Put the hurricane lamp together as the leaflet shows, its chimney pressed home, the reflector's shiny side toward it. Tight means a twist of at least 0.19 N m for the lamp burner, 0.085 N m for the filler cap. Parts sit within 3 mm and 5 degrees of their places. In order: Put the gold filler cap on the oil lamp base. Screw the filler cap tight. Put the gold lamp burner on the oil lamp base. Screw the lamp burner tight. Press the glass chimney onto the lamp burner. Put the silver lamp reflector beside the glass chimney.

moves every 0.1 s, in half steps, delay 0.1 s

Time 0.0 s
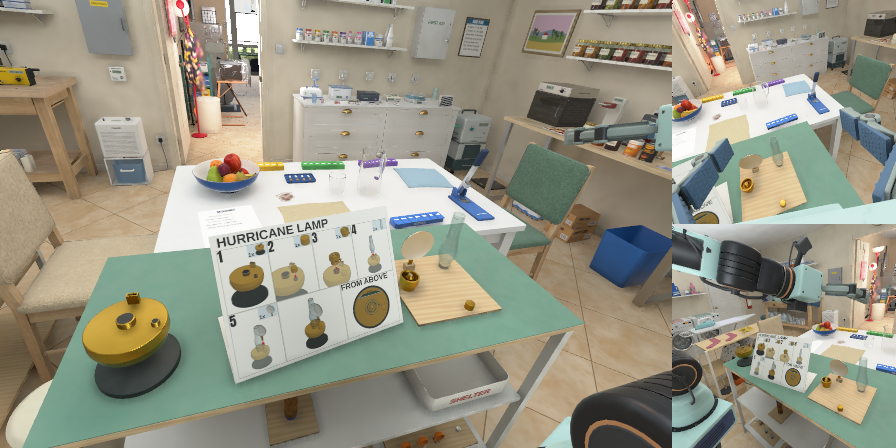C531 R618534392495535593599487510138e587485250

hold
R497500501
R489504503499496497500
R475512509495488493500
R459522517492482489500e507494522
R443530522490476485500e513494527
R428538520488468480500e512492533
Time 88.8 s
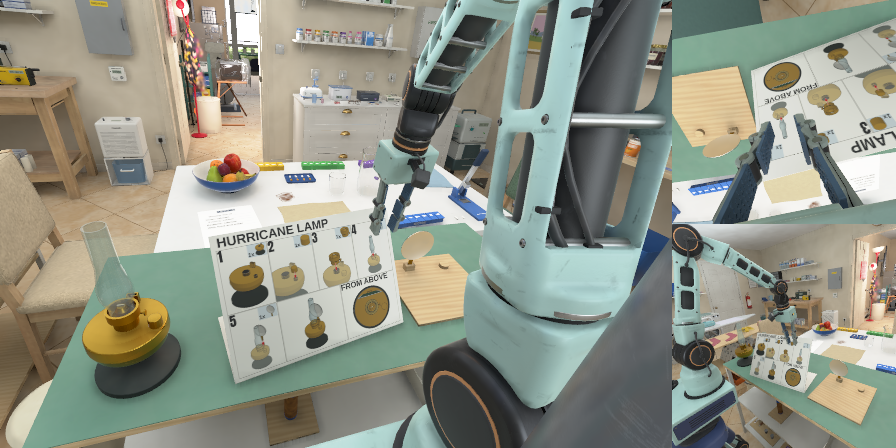C531 R536592405491598519413502450032e536480315

R583522564513442507500
R581528564514444509500e528530583
R577530563516444511500
R576534565518442514500
R576536567519444516500
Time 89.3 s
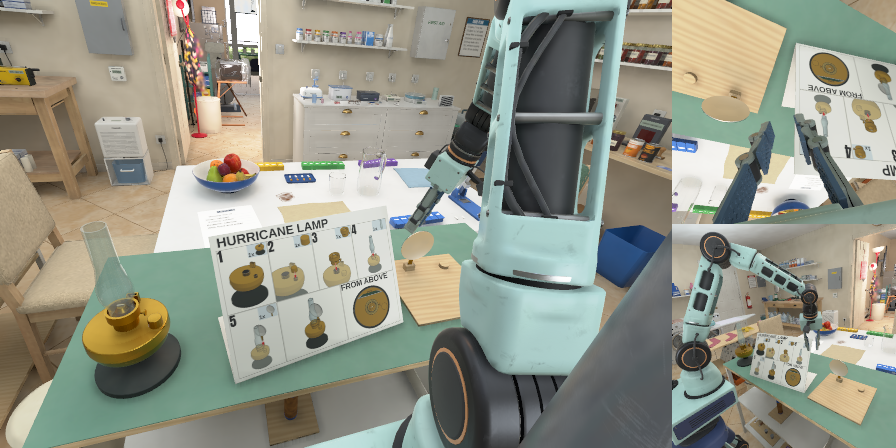C531 R558599422471593521450503414032e547490339

R572538566521446519500
R570538566525446519500
R570538566529448518500
R570536566531452519500
R567534563531456517500
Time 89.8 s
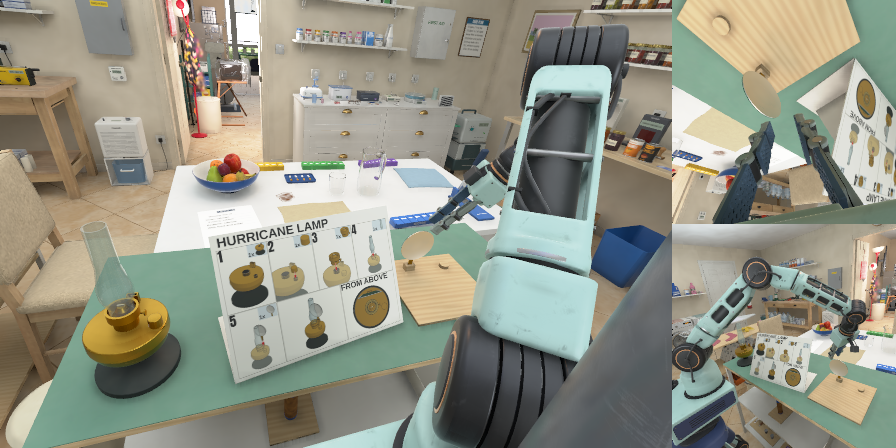C531 R577609440445581519494519402032e574516359

R551528549526468514500
R530518531518480510500
R511506515509490504500
R503502505
hold
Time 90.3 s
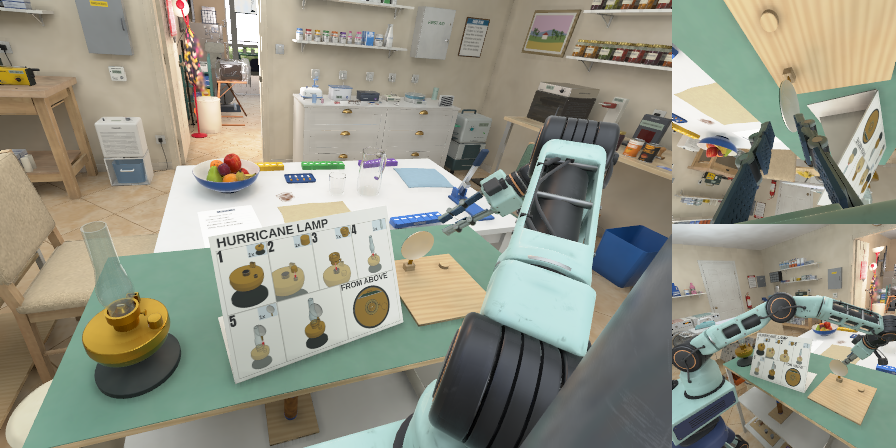C531 R586613448435574519510533406032e585535364

hold
R489512504502502500500
R478526508
R463540511500502500500
R458548514500502498500
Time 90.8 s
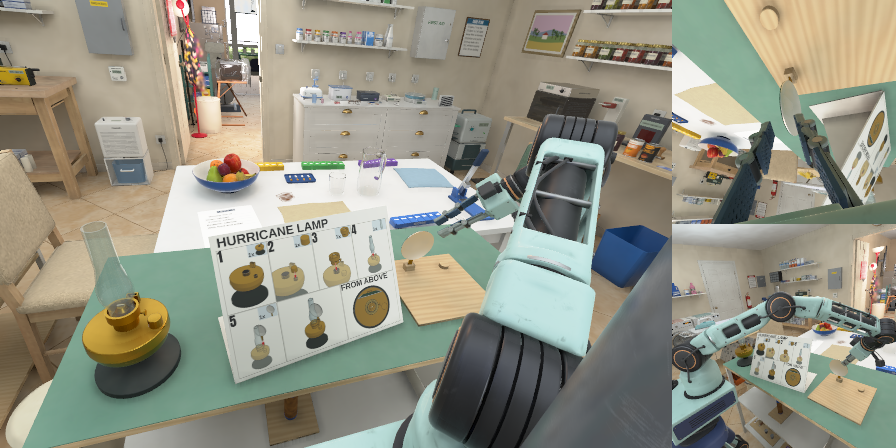C531 R581618449435574520508533406032e584535365

R463542511
R478528508
R489514504e491504506
Re493500503
hold
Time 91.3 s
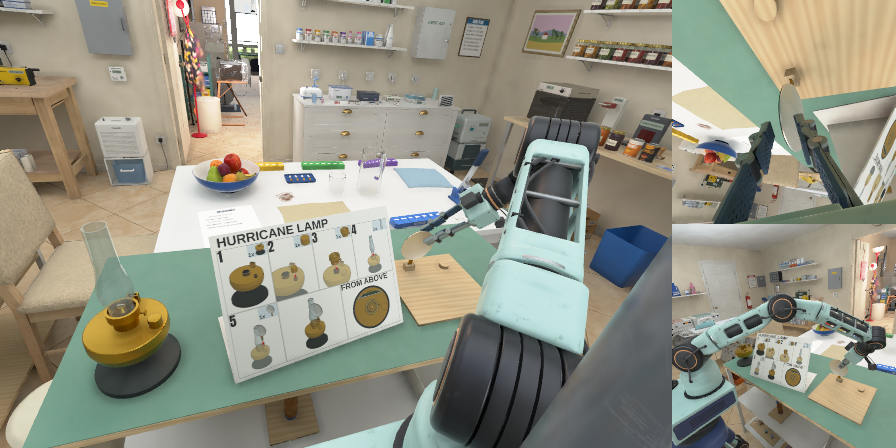C531 R575625451436574521508533406032e581536367

hold
R502498498500500502468
R502498498
hold
hold
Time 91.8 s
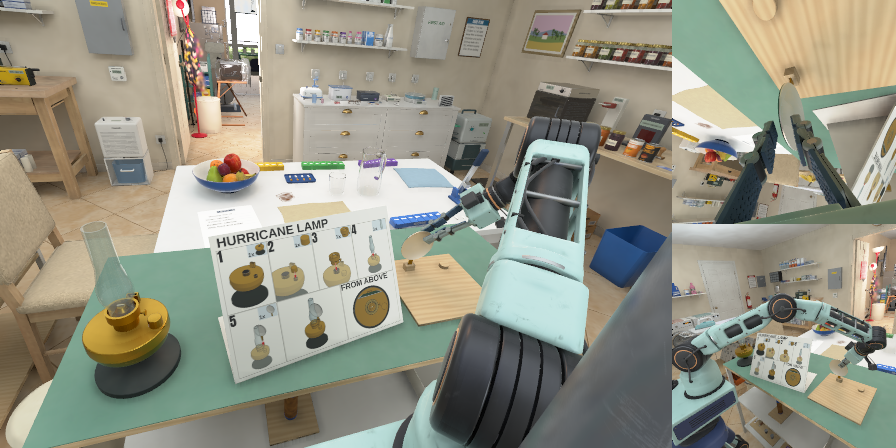C531 R576625451436574521508533406017e581536367

hold
hold
hold
hold
R500484498
R500468498
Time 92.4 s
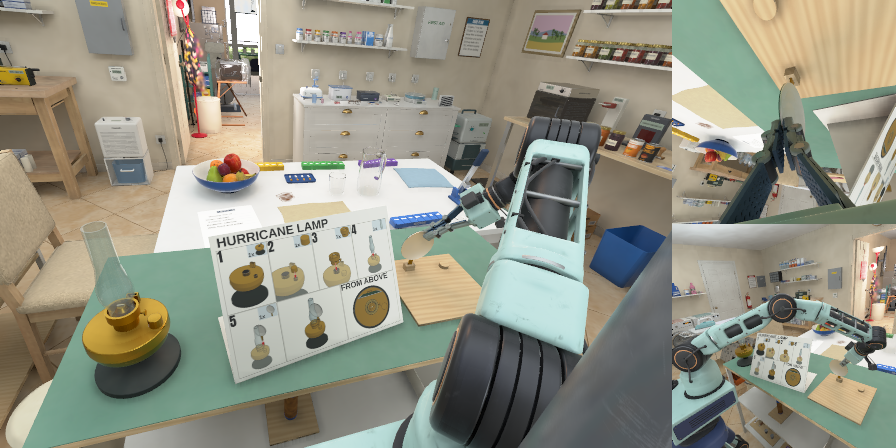C531 R576625451436574521508534406002e581536367

R500454498
R494444499
R476430507
R458418518
R446414524
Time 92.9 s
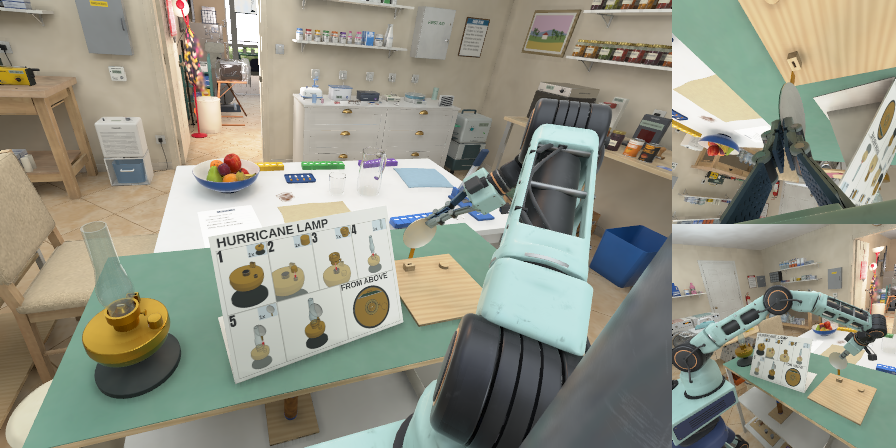C531 R574612451436574521508534406002e579529365

R442414523498500500500e458464497
R435416517e454462495
R428422514
R418434501
R410446491
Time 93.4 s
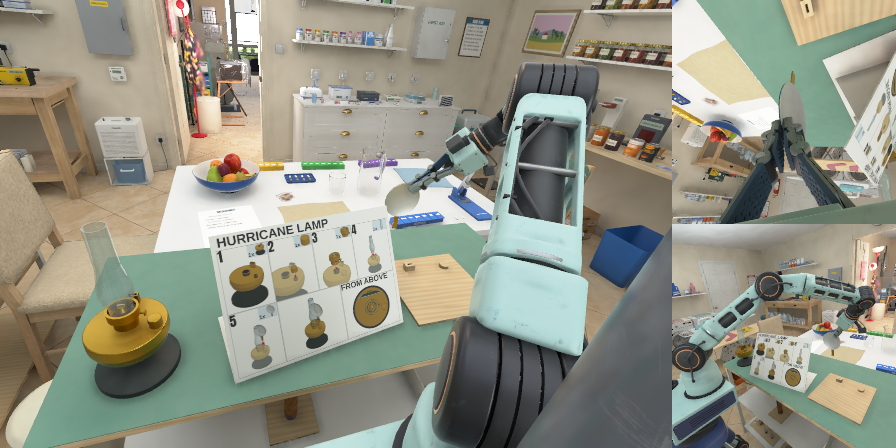C531 R555587456436574520508533406002e566515362

R403464478500502502500
R400480469
R400490461498500500500
R402496459
R401500457
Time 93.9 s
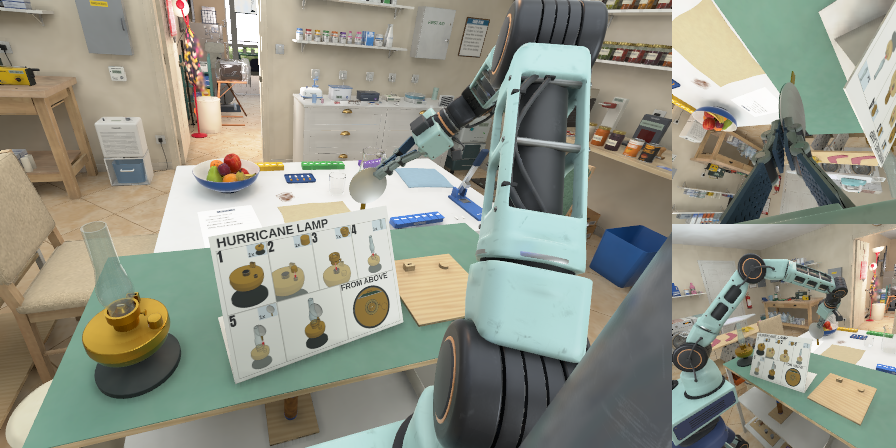C531 R528580448436574521507532406002e553501351

R403500457
R403500457498500500500e456468464
R403500457e456472466
R401500457
R403498457
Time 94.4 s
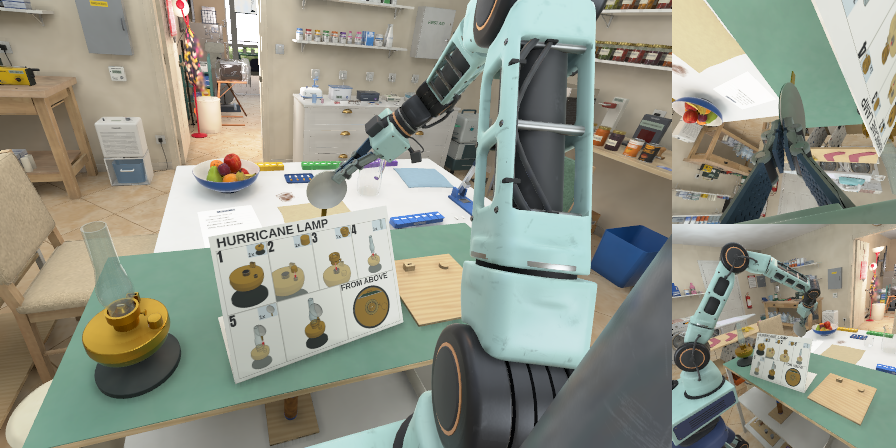C531 R504581438436575520507531405002e544493343

R403498457498500502500
R401500457
R401500457
R401500457
R403498457500502500500
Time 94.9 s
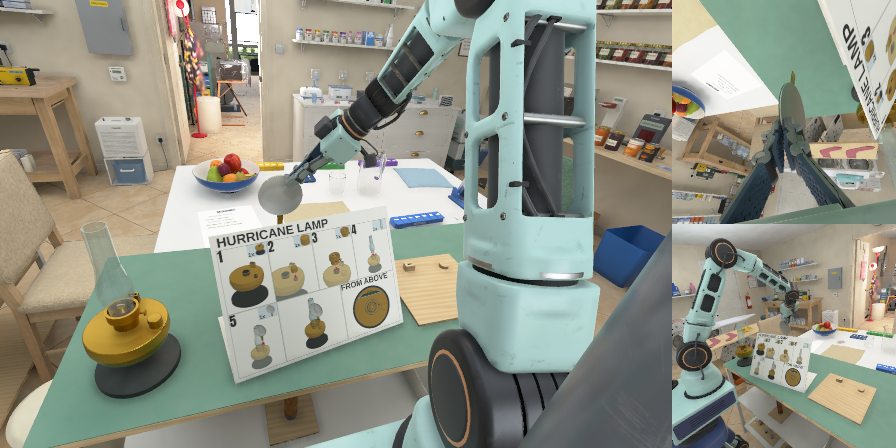C531 R477581426436575519507530405002e537488336

R402500459498502500500
R401500457
R401500457
R403498455
R402500453
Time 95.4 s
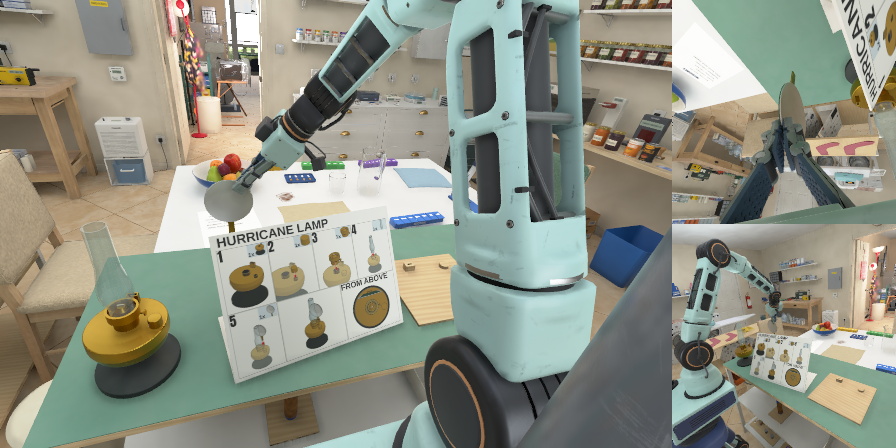C531 R448581413437575519506530405002e527487330

R407504448
R412508441
R423510429498502502500
R431514418
R445516413
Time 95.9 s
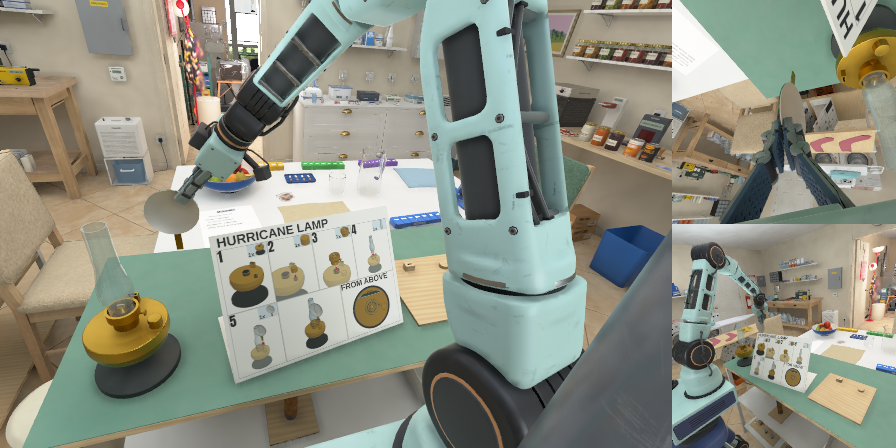C531 R425583396437575519505529404002e520486326

R457520413
R470516430
R481510455
R490506478
hold
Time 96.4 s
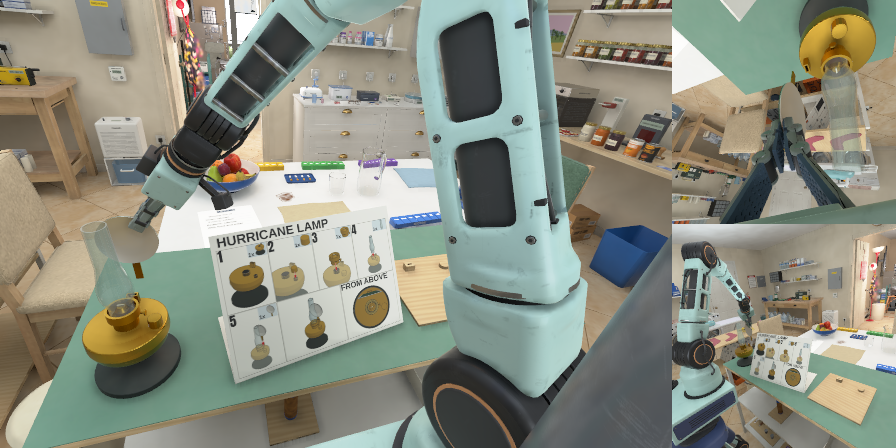C531 R416587379437575519505529404002e518485321

R500500500498500500500
hold
hold
R498504489
R494508480502502498500
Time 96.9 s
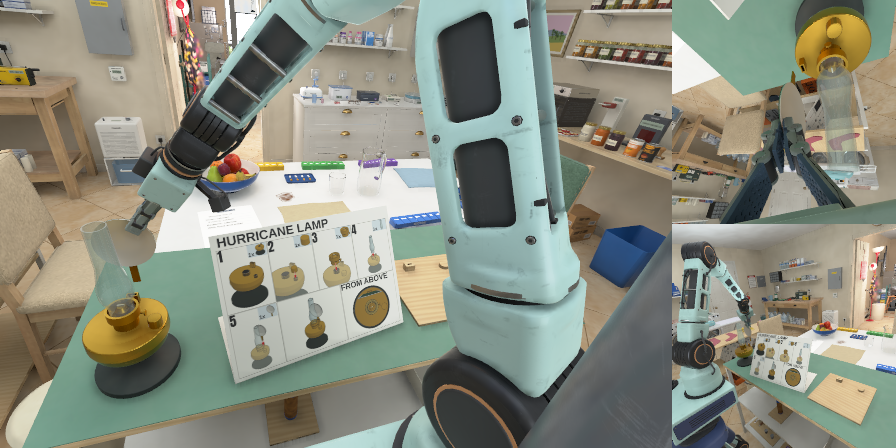C531 R416587378437575519505528404002e518485321

R491512476
R492516478502502498500
R496516489
R499516496
R500514500
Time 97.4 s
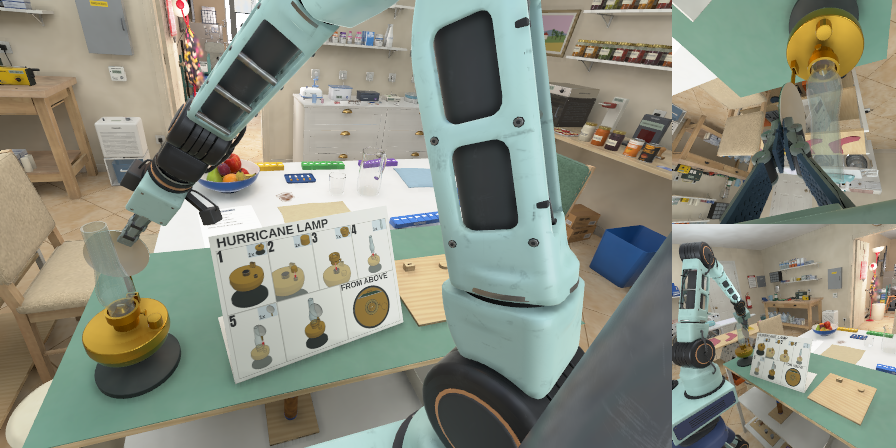C531 R414591373438575521504530405002e516485320

R500510502
R500506502
R500506500
hold
hold
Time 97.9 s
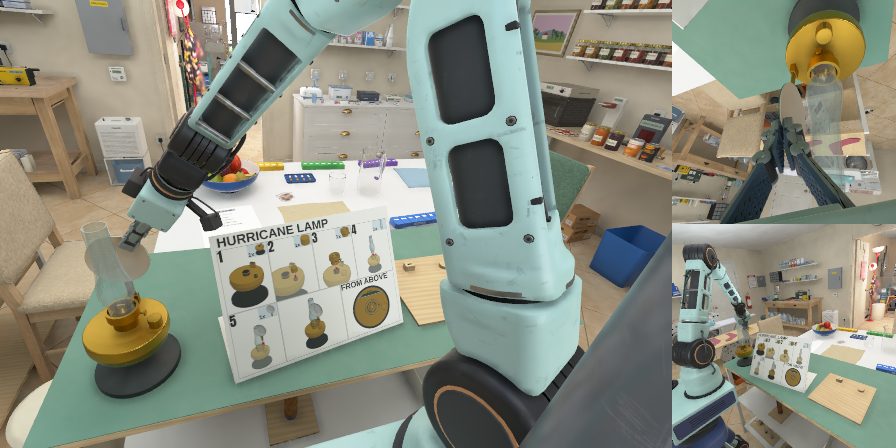C531 R414593373438576521504530405002e516486322

hold
R500508500e496502501
R500516500
R500522500
R502520500
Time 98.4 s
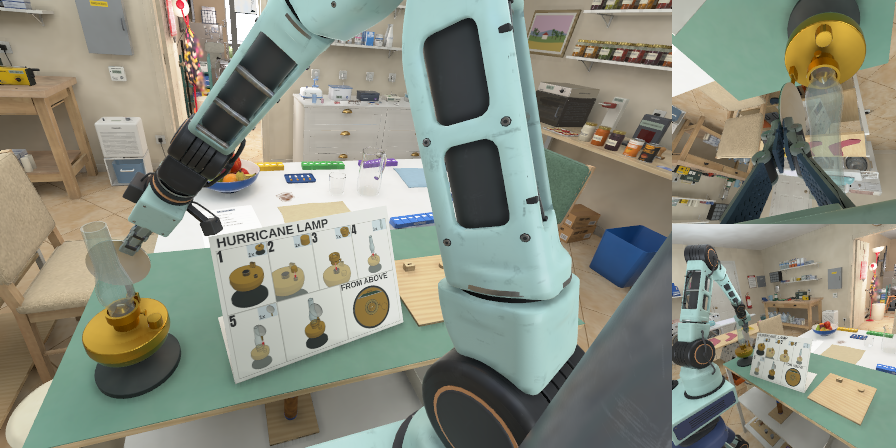C531 R414596373438576521504530405002e515487323

hold
hold
hold
R500502500
R500502500500500500512
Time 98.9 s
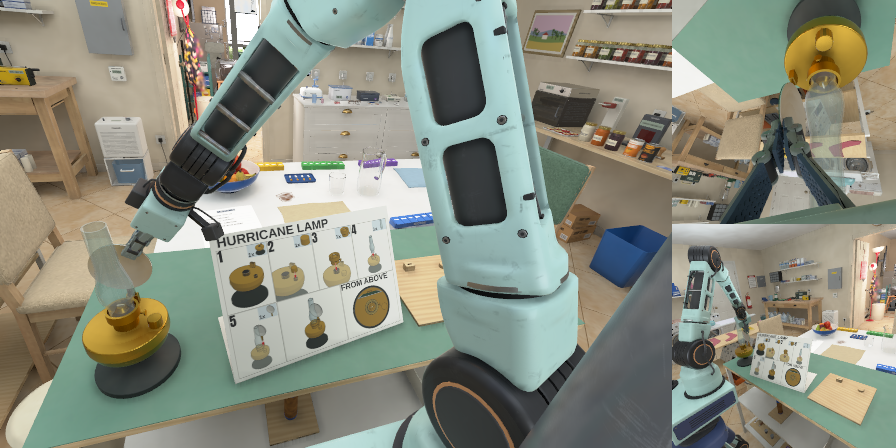C531 R414597373438575521504530405002e515488325

hold
hold
hold
R502498500
R509490498
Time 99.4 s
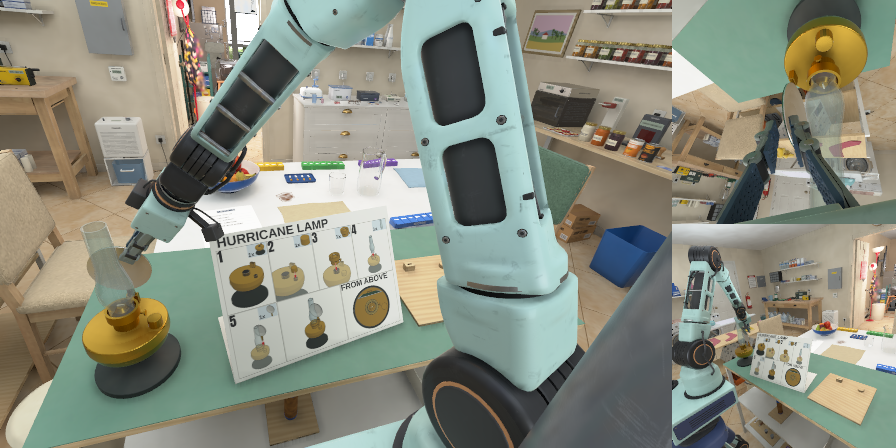C531 R414598373438575521504530405018e515488325

R518478493
R531462490
R537452487
R535458489
R524472491
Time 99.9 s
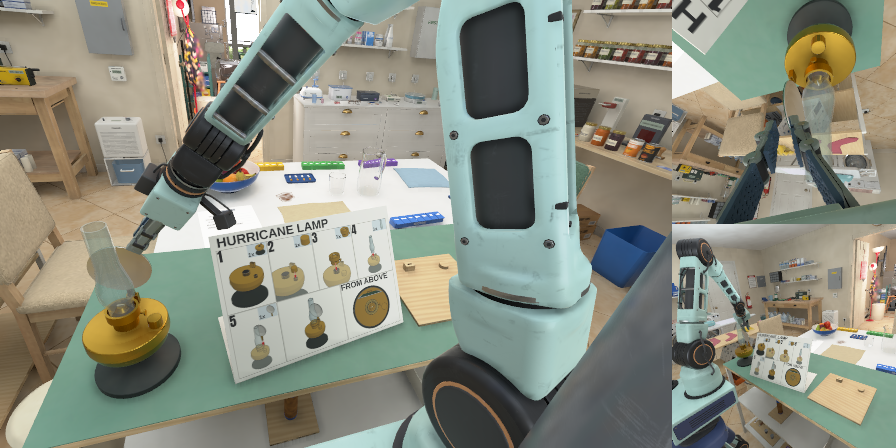C531 R421589371438575521504530405018e521483318

R511488496
R502496498
hold
R500500500
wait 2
Re510502512
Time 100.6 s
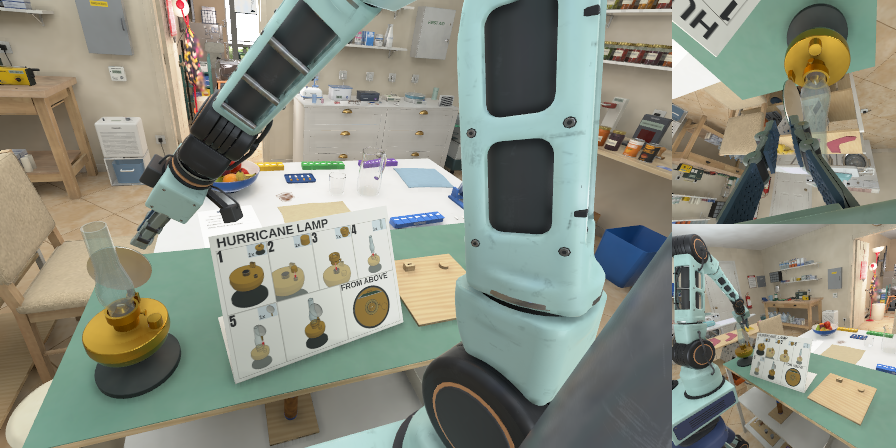C531 R423586370438575521504530405018e524482314

Re515502517
Re515502517
Re513502517
Re513502517
Re513502517
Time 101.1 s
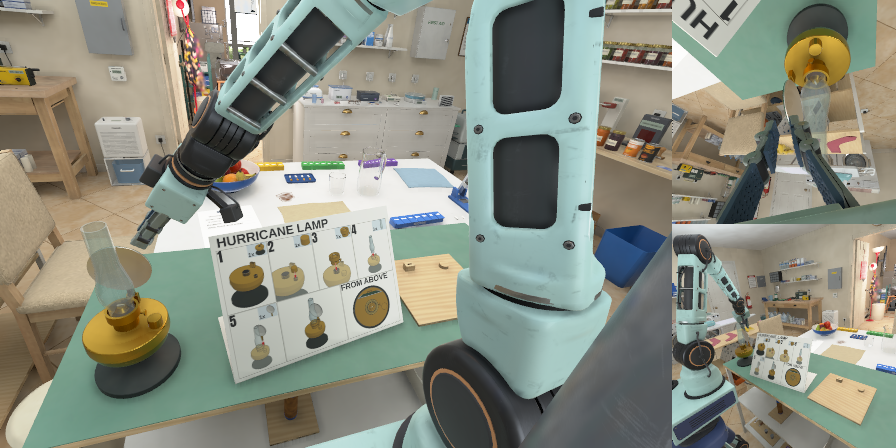C531 R423586370438575521504530405018e527482317

Re513504517
Re513504517
Re511504515
Re511504515
R500500500e511504515
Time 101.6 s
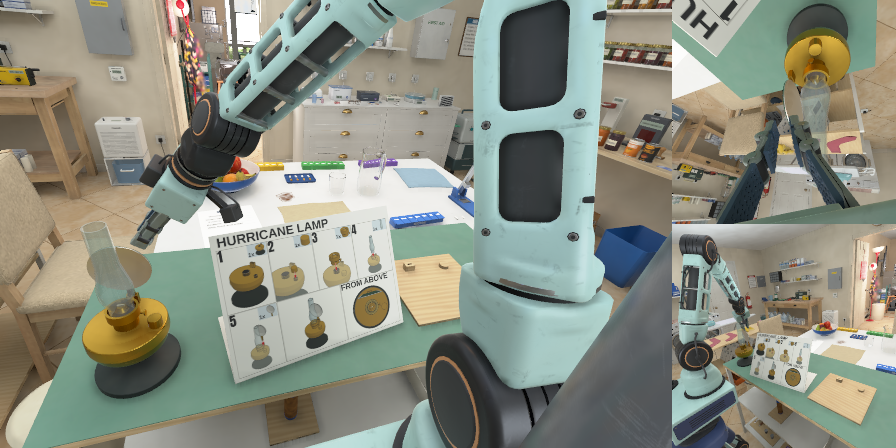C531 R423586370438575521504530405018e530483321

R502498500500502500540e511504515
R509490498500500500540e518498504
R518478493500500500540e527494489
R529470490500500500540e535490477
R536468485498500500540e538488465
